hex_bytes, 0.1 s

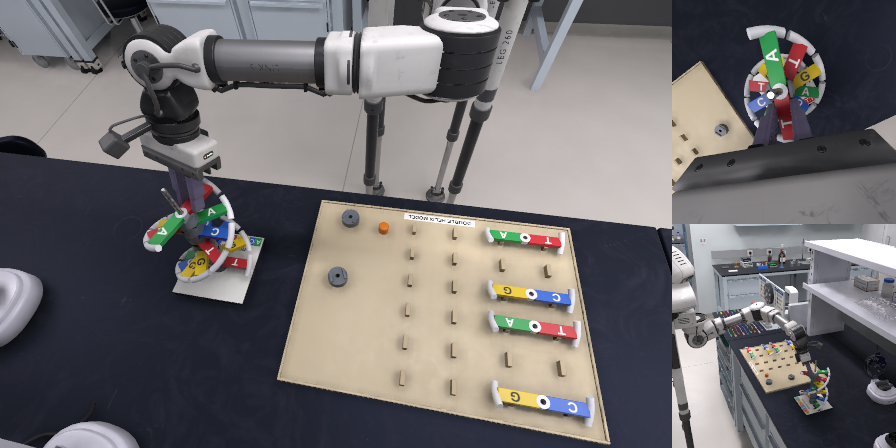R -269 460 347, -16 95 -28, -88 -1 48, 19. Base. Camera 668, -5 84 53, 100 6 0

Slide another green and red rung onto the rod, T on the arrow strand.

8048007F47FF7F97FFEB0800800800
